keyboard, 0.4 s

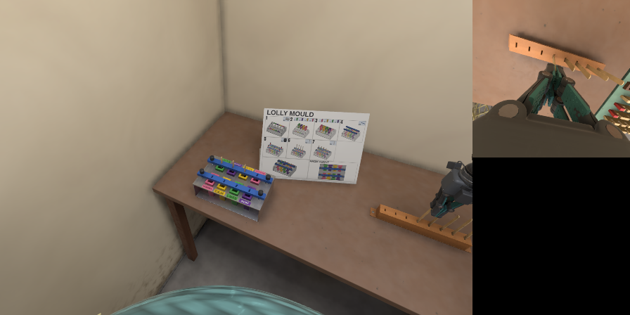R 641 623 397, 0 100 1, 89 0 -46, 1. Base. Camera 779, 0 71 71, 100 0 0

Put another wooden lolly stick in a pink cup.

> a34 r45 w10 x1
